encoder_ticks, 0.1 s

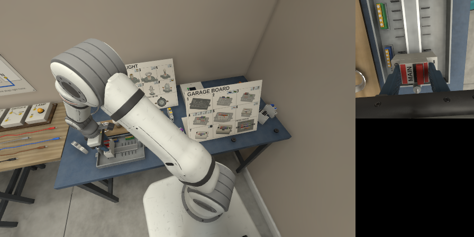R joints -44 39 105 -4 39 144, 436 351 87, -1 -8 -100, -99 11 0, 44. Torso joints 535. Base. Head -19 53. Camera -6 126 758, 57 -20 -80, -33 -94 0
1545,2497,3246,1998,2491,3688,44,535,0,0,2048,1830,2649

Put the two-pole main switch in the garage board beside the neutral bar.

1545,2510,3248,1996,2475,3689,33,535,0,0,2048,1830,2649
